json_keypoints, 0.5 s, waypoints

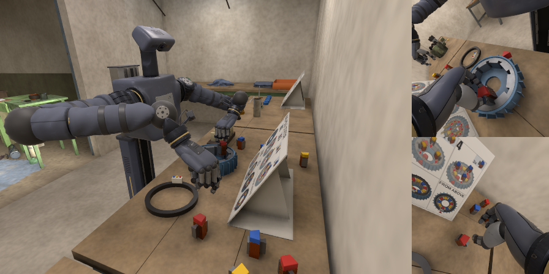R 499 -353 167, 0 0 -100, 100 -1 0, 18, tips 15 24 124, 15 70 125, 6 44 74, -10 40 66, -22 39 60. L 357 87 109, -2 -6 -100, 33 94 -7, 10, tips 14 -29 124, 17 -64 126, 7 -45 63, -10 -43 56, -22 -42 51. Base. Camera 741 -792 505, -44 82 -36, 89 46 -4
{"right": {"points": [498.4, -353.0, 287.1, 479.8, -353.1, 167.0, 517.7, -353.4, 167.1], "thumb": [15.0, 23.9, 124.3], "index": [15.3, 70.1, 125.4], "middle": [6.1, 43.6, 74.1], "ring": [-9.7, 40.0, 66.0], "little": [-21.5, 39.2, 59.6]}, "left": {"points": [358.8, 94.9, 229.0, 361.6, 101.6, 108.3, 351.6, 72.8, 110.3], "thumb": [14.3, -28.9, 124.0], "index": [17.2, -63.9, 126.1], "middle": [6.6, -45.0, 62.8], "ring": [-10.3, -43.1, 56.1], "little": [-22.1, -42.1, 50.7]}, "base": [0.0, 0.0, 0.000]}

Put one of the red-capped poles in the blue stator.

{"right": {"points": [544.5, -377.1, 282.9, 531.5, -360.7, 163.1, 569.7, -368.5, 164.3], "thumb": [14.7, 23.5, 124.7], "index": [15.3, 71.1, 125.4], "middle": [6.1, 43.5, 74.0], "ring": [-9.8, 40.1, 65.2], "little": [-21.4, 39.2, 59.6]}, "left": {"points": [358.1, 94.7, 212.2, 359.4, 96.5, 91.8, 352.8, 77.6, 93.1], "thumb": [17.4, -49.9, 117.0], "index": [19.0, -43.6, 118.7], "middle": [6.5, -45.0, 62.8], "ring": [-10.6, -42.5, 56.0], "little": [-21.7, -42.1, 50.5]}}
